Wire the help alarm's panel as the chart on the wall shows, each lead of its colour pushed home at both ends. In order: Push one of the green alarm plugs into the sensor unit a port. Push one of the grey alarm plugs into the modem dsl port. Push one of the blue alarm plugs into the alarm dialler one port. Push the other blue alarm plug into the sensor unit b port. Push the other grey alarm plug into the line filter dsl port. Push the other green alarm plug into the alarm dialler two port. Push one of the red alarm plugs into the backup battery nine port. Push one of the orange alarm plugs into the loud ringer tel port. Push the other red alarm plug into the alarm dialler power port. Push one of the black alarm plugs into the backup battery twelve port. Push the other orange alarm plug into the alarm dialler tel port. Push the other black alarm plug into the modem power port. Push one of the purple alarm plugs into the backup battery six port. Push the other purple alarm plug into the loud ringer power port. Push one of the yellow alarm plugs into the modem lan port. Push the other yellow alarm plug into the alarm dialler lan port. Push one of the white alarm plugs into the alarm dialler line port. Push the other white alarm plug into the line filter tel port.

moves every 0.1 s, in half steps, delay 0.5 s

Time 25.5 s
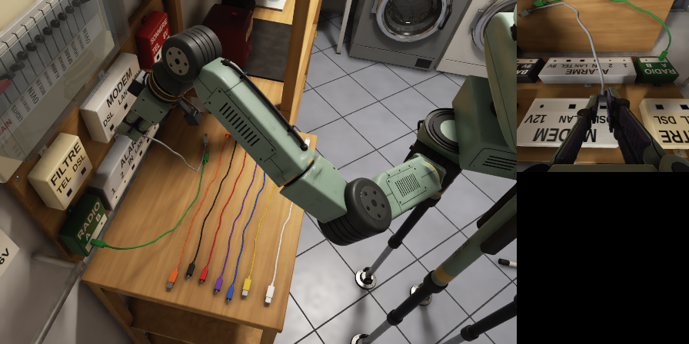C552 R446638381445582514476501403014e548634332

hold
hold
R494502501
R490502502
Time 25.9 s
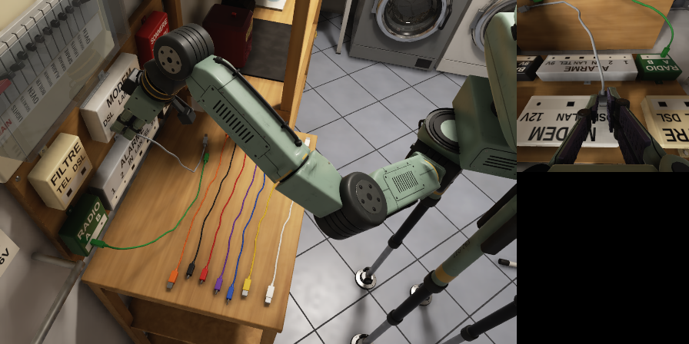C552 R443638381445582514476501403014e546633335

R487504503
R485504503
R482504503
R482504503
R482506503
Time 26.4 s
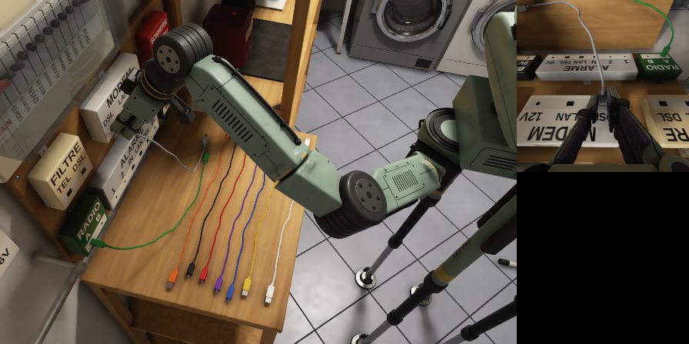C552 R443638381445582514476501403014e546633335

R482504503
hold
R482506503
hold
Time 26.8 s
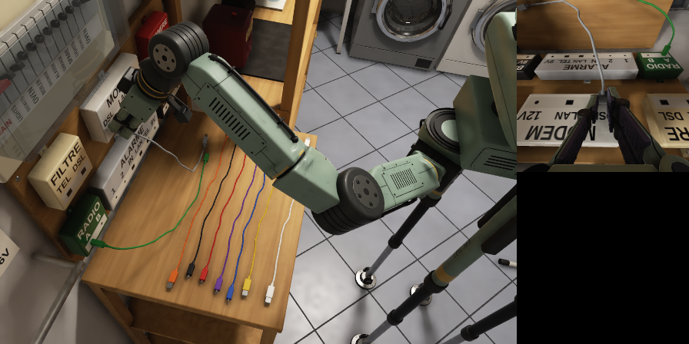C552 R442638382445582514476501403014e545632337

hold
R490502502
R497500500501500506510
R498498499502500504509
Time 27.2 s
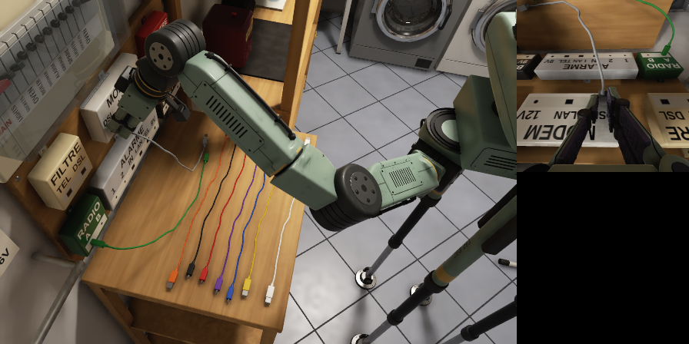C552 R441638382446583514476501403014e544632338

hold
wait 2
R504494498
R515484497
R536472494
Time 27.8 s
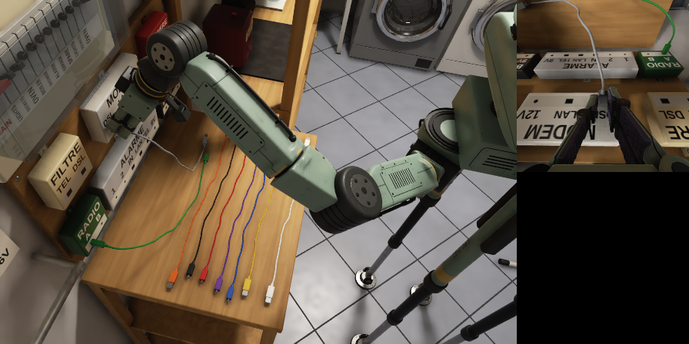C552 R441638382445583514476501403015e544632337

R556470486500498500500e535484467
R575492472500488500500e556490445
R584522458500474500500e566502433
R580556444498456499500e566510435
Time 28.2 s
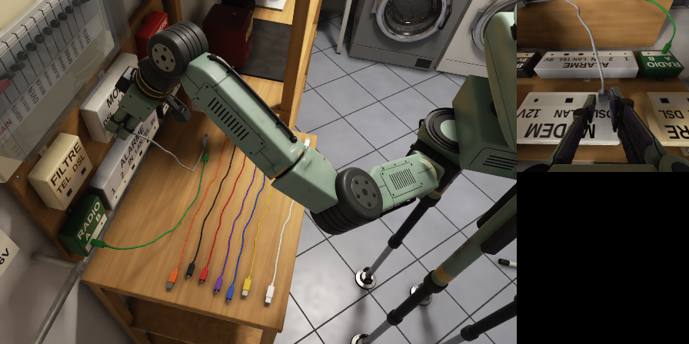C552 R441637382445582515476501403023e545632337

R569576438500442497500e563508446
R562590434500436497500e556508458
R560592433501434498500e549506466
R559592435501436498500e539510472
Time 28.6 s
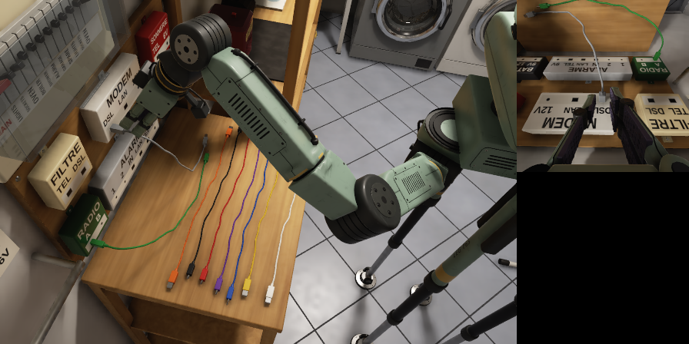C552 R452633379444582513480501402023e552630330

R559592435500438497500e531508479
R558594439500438497500e524508484
R558592439500438497500e516512487
R558594439500440497500e510520488
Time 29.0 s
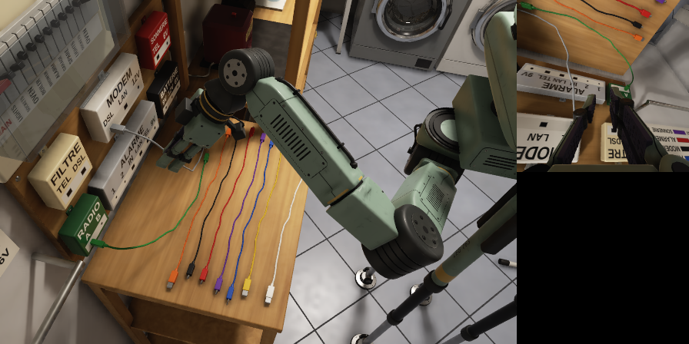C552 R468647366443582490518501402023e566632317

R557594441500440497500e507524488
R554594444501442498500e503528490
R550592446500442500500e504514493
R540580455498452499500e500496500
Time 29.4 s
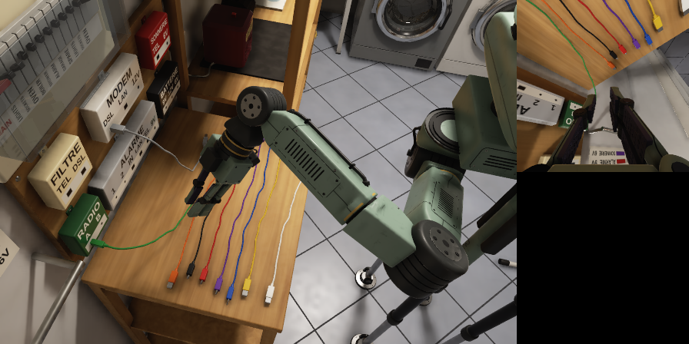C552 R480667352453582466560501420023e573634312

R527564468498464499500e497500500
R514546483501480498500
R504530495501492498500
R501516498
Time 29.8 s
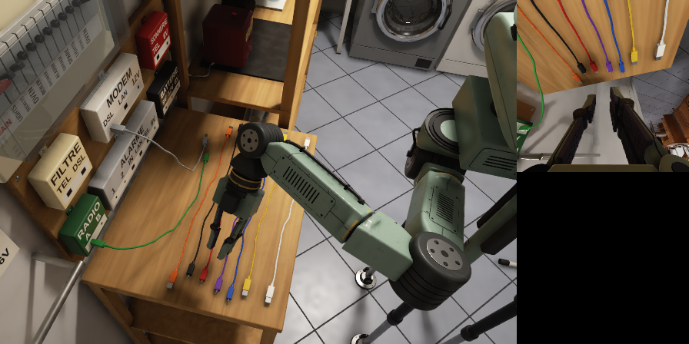C552 R492687340473582450588501453023e576639309

R500504500
hold
hold
hold
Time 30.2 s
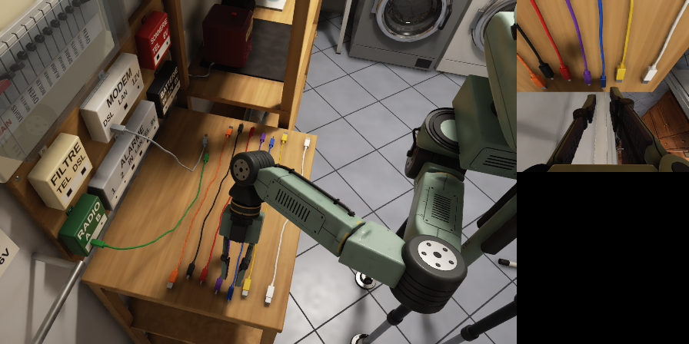C552 R498701332488582444598500478023e575641309

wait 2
R498512496
R497524495
R498534493
R497534495
R498526496
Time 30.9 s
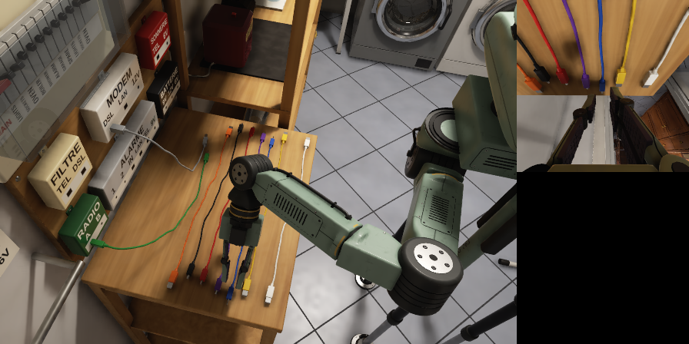C552 R499703332488582444598500479023e575642309

R500516497
R500506500e504494498
R502502501500500500477e503492500
hold
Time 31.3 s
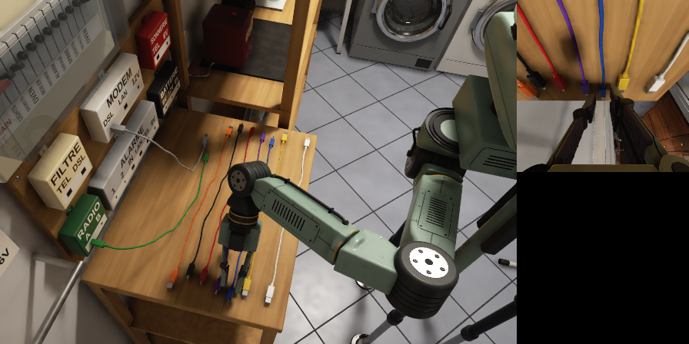C552 R498709331489582444598500479023e574644309

R500502500
hold
hold
hold
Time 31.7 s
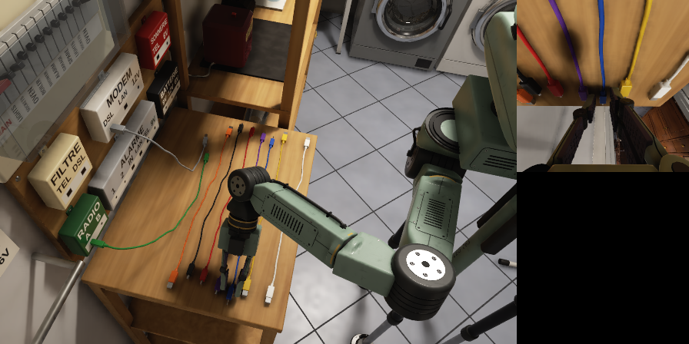C552 R498711330488582444598500479023e574646308

hold
hold
R500498500
R500490503
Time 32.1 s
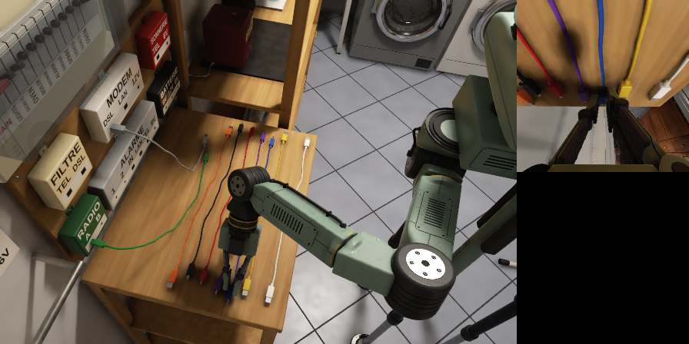C552 R498712331489582444598500479011e574646308

R501478506499502502500
R502458510499510502500
R503440515500520500500
R501438521501534498500e534468494
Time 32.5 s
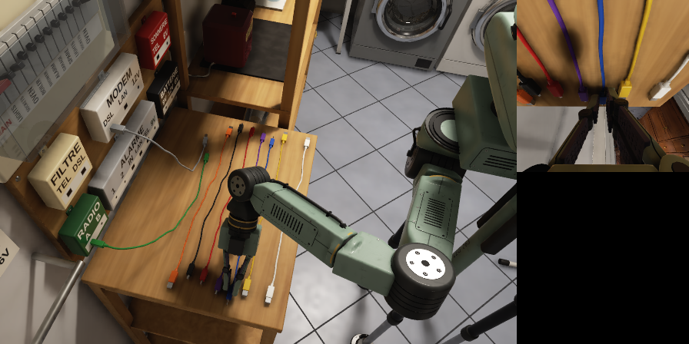C552 R498712331489582444598500479011e574646308

R494446526500550500500e543470492
R474450531500560500500e538480492
R451454537500560500500e521490494
R423456543500560500500e492498504
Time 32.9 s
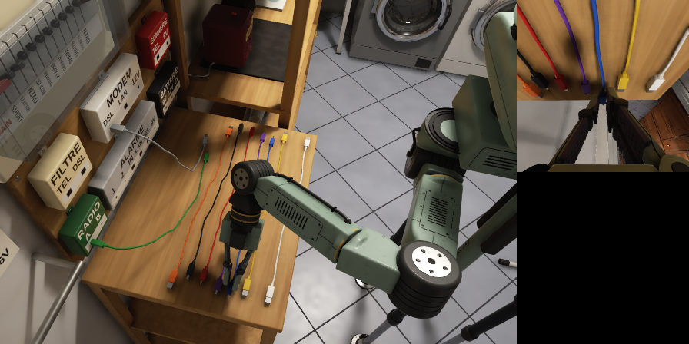C552 R498705332485582444597500474010e575643308

R402460546500558500500e468506510
R395462548502558501500e459514512
R394462550502560501500e457514514
R402466549500562503500e460518514
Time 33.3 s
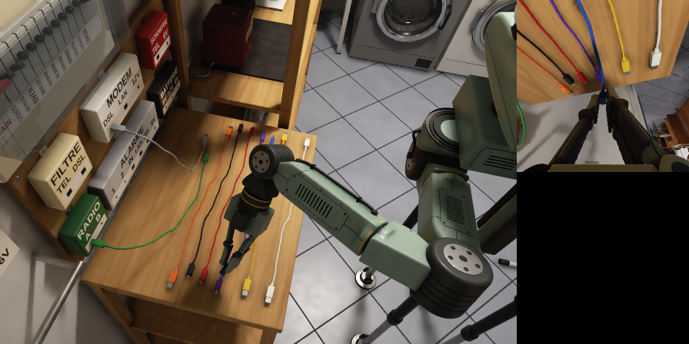C552 R495693338466582454581500441011e582638307

R411470548500562503500e460522514
R421476546500562503500e461528512
R432482542502560501500e464532512
R448492535502552501500e467532512
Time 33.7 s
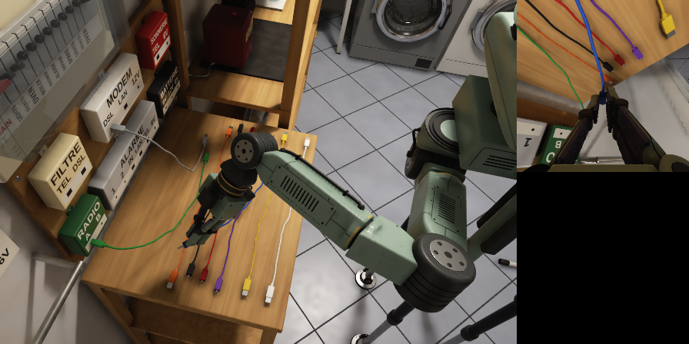C552 R475685348451582472549500413011e577638309

R460498527502540501500e473526511
R469500519500526503500
R477502512500514500500
R488502505
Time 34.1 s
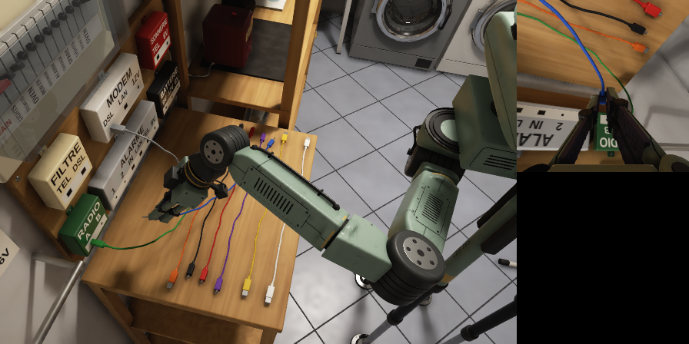C552 R457679358443582496506500400011e568642312

hold
hold
R500500500
hold
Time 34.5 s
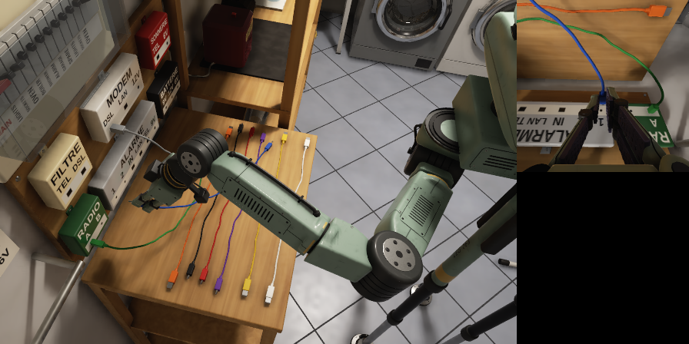C552 R448678363444582512480500402010e562647315

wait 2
R493500502
R485500503
R481500505
R481500505
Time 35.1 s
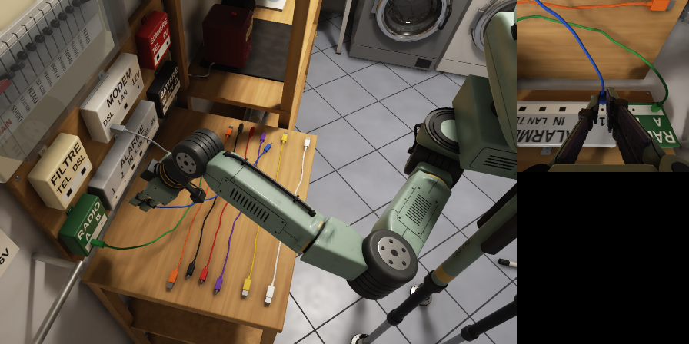C552 R447678364444582512479500402011e560648316

R483500504499500502500
R485500503
R485500503
R485500503
R487502503
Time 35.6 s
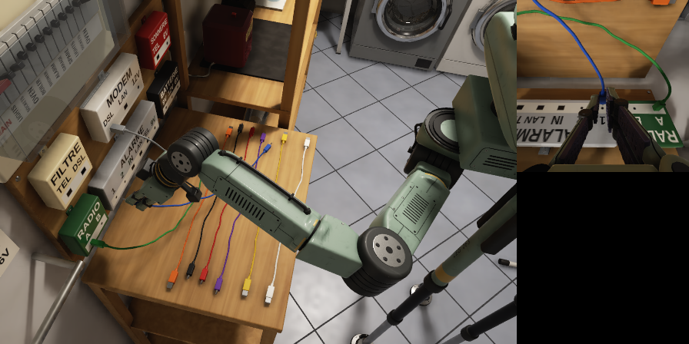C552 R445678364444582512479500402011e558648318

R487502503
R487504503
R489506501
R486506501
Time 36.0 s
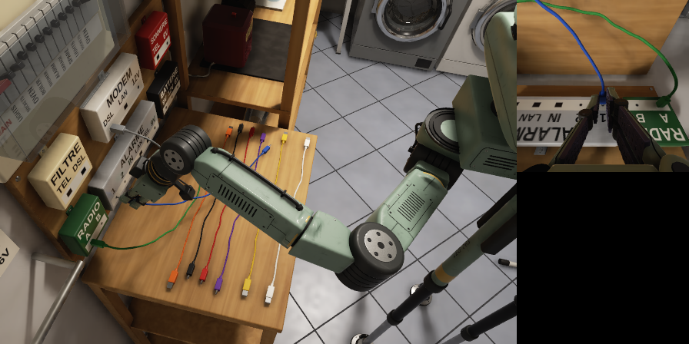C552 R441678365444582512479500402011e555648320

R482506503
R481506505
R482504503e494496508
hold
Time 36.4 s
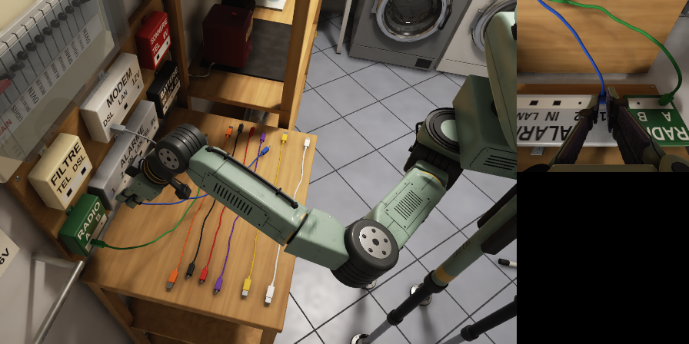C552 R440678366444582512479500402010e553648321

hold
hold
R485506503
R489504501
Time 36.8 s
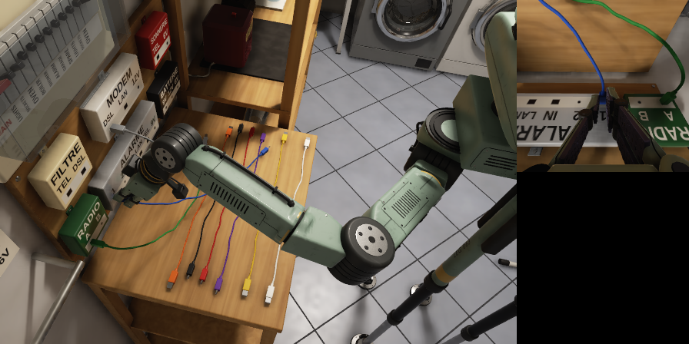C552 R438678366445583512479500402010e552649322

R494500501
R498498499502500504512
hold
hold
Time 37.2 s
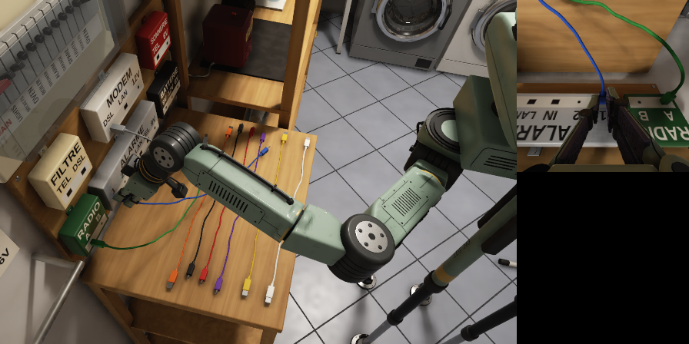C552 R438678366445583512479500402010e552648323

R502498501
R506494499
R511488499
R524474494
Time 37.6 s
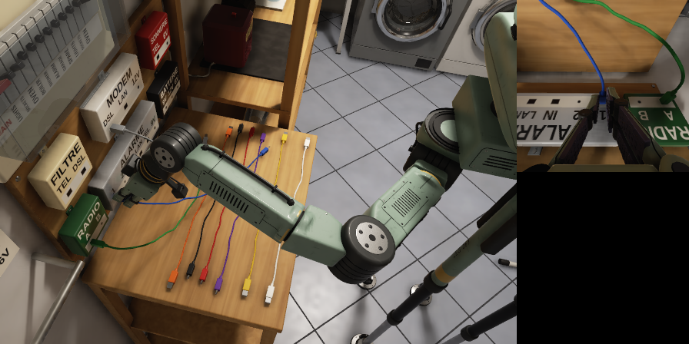C552 R438678366445582512479500402013e552648322

R539456491
R554436488e538464479
R566416487e546454479
R572402485e549452481
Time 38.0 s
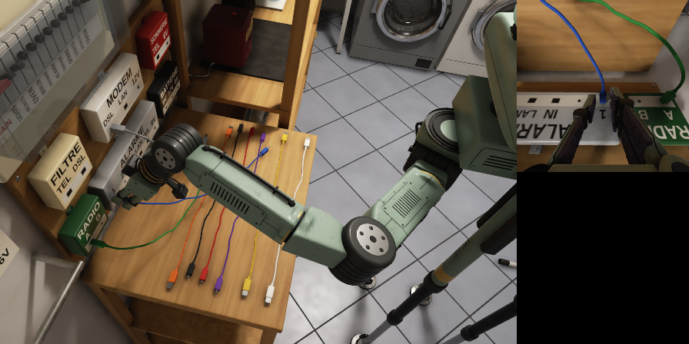C552 R438678366444582512479500402023e553648322

R575394484e552450484
R579394493500508500500e550454487
R582400508498520499500
R580434532500536497500
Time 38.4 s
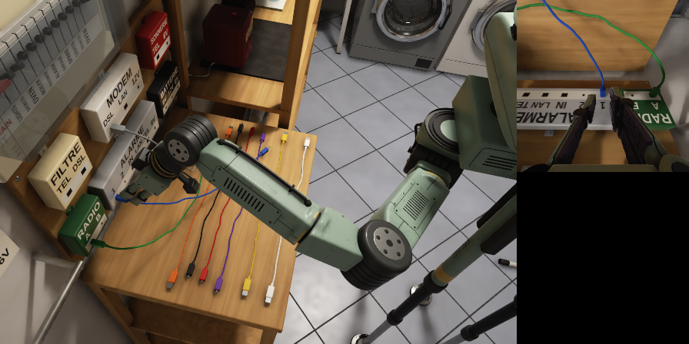C552 R446669364444582512479500402023e559644318

R574482561500552497500
R566528578501564498500e496550483
R560558584501570498500e487568484
R558576584501570498500e478578489
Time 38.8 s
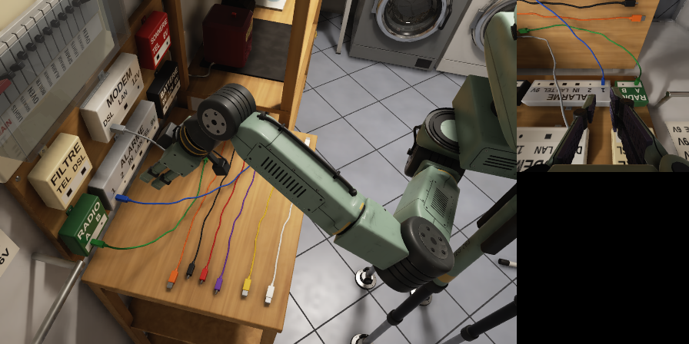C552 R462647361443581513477500403023e570634314

R558586584500568500500e473582495
R559592583500568500500e469582503
R563594581500568497500e472578505
R564594579500568497500
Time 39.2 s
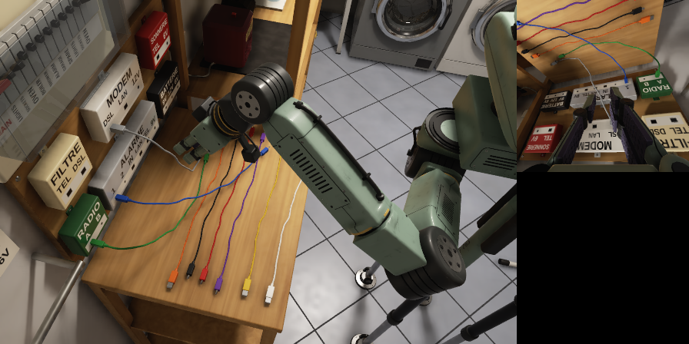C552 R478641372451582531446499416023e573637311

R564592576501566498500
R560594578501566498500e457570530
R551590579500566500500e454558537
R546590582500568500500e442552551
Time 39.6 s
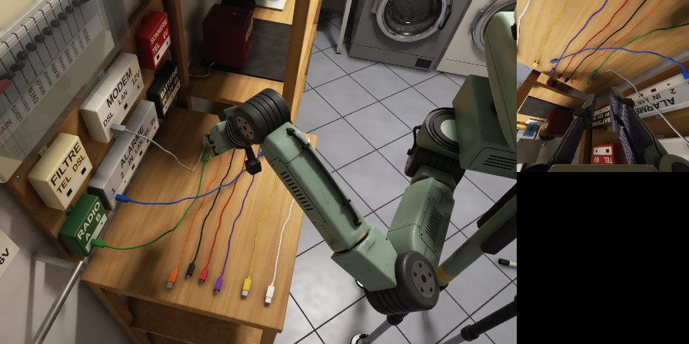C552 R490658389471582550413499451023e568654310

R538588583500566500500e437544560
R527578574498558499500
R519560562500548500500
R513544547500538500500
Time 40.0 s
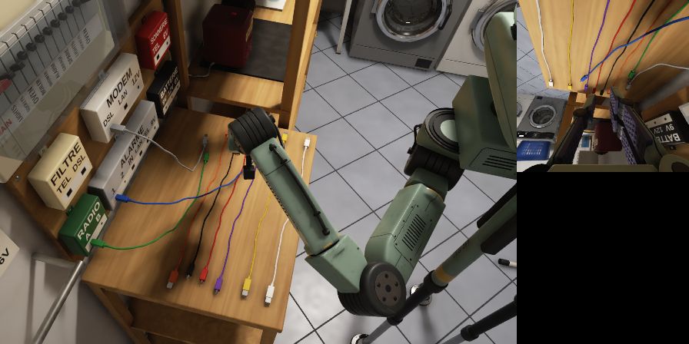C552 R503678406498582558400500497023e561669314

R509528530499524502500
R504514517499512502500
hold
hold
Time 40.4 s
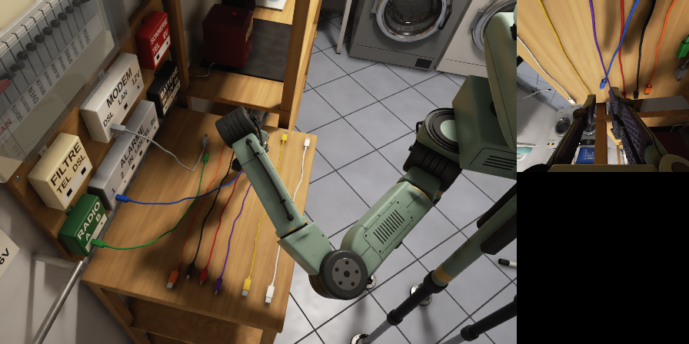C552 R511696423525582552410500544023e549679325

hold
hold
R502512504
R503524505
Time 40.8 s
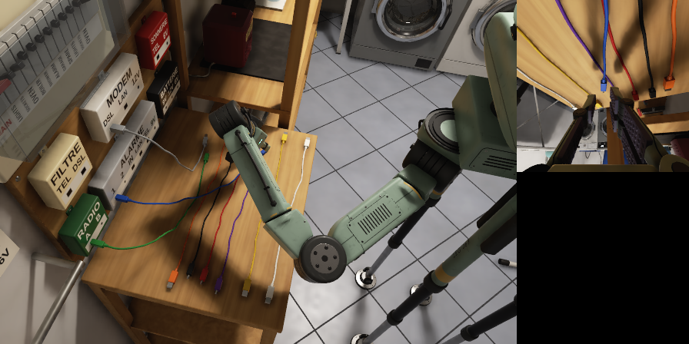C552 R513703430535582545421500561023e542682333

R503532505e504516501
R503532505e506516499
R502528504501500498500e505510497
R500518503e503508500
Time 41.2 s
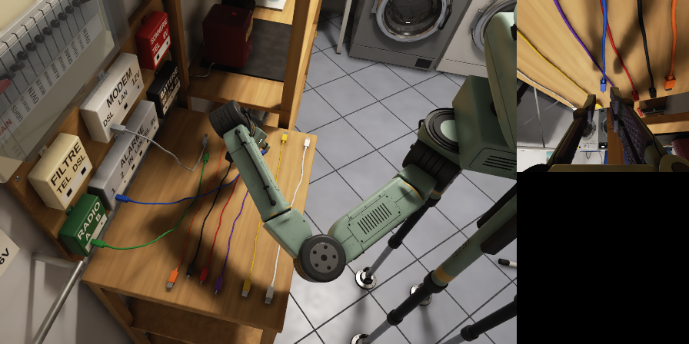C552 R513703430535582545421500561023e542682333

R500508500
R500502500499500502477
hold
R500502500500500500500
